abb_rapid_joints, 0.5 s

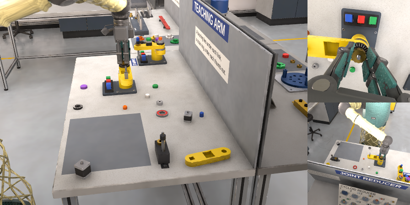R joints 110 5 66 88 -68 -71 -96, 723 192 143, 0 0 -100, 18 98 0, 28. Torso joints 659. Base. Camera 699 -1199 652, 9 88 -47, 99 -12 -2
MoveAbsJ [110.0,5.4,66.3,87.5,-67.8,-70.5,-95.6], vmax, fine, tool0;
g_MoveTo 28.3;
Set_torso [658.9];
Set_base [0.0,0.0,0.0];

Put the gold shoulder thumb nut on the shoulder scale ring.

MoveAbsJ [115.1,2.8,59.1,87.6,-60.5,-64.1,-38.2], vmax, fine, tool0;
g_MoveTo 20.7;
Set_base [0.2,0.0,0.0];
